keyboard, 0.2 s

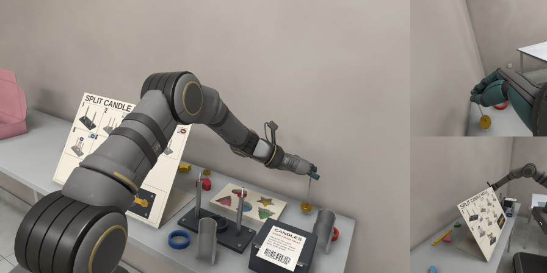R 320 370 740, 68 50 54, 62 0 -78, 0, tips 12 33 104, 18 44 106, 3 46 105. Base. Camera 1313, 2 36 93, 100 -7 0

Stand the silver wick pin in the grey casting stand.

-
